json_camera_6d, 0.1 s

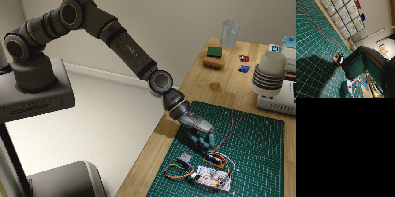R 151 142 727, 13 95 27, 82 5 -57, 0, tips 18 37 68, 15 39 104, 5 37 63. Camera 559, 0 -82 -58
{"arm": {"position": [0.151, 0.142, 0.727], "rotation": [0.559, -0.299, 0.773, 0.819, 0.049, -0.572], "gripper": 0.000, "thumb": [0.018, 0.037, 0.068], "index": [0.015, 0.039, 0.104], "middle": [0.005, 0.037, 0.063]}}

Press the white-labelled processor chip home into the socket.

{"arm": {"position": [0.150, 0.125, 0.717], "rotation": [0.558, -0.299, 0.774, 0.819, 0.049, -0.572], "gripper": 0.000, "thumb": [0.018, 0.037, 0.068], "index": [0.015, 0.040, 0.105], "middle": [0.005, 0.037, 0.063]}}
